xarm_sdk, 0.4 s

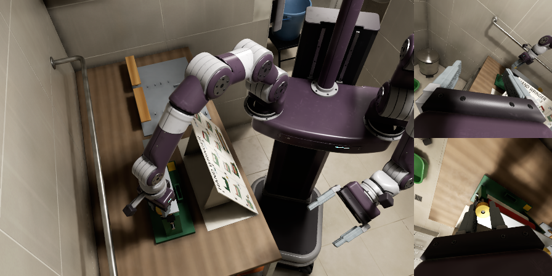R 443 -435 217, -2 -1 -100, -31 -95 1, 30. L 447 15 344, 63 -71 -32, -63 -70 34, 94. Base. Camera 849 -165 1170, -58 -16 -80, -23 97 -3
right.set_servo_cartesian([442.8, -434.6, 217.4, 179.4, 0.7, -18.2])
right.set_gripper_position(271)
left.set_servo_cartesian([446.8, 15.1, 343.7, 133.7, -62.2, 1.1])
left.set_gripper_position(850)
base.move(0.0, 0.0, 0.0)

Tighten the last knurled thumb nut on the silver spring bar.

right.set_servo_cartesian([442.0, -434.4, 217.2, 179.4, 0.8, -18.7])
right.set_gripper_position(370)
left.set_servo_cartesian([446.5, 15.1, 343.8, 133.6, -62.2, 1.2])
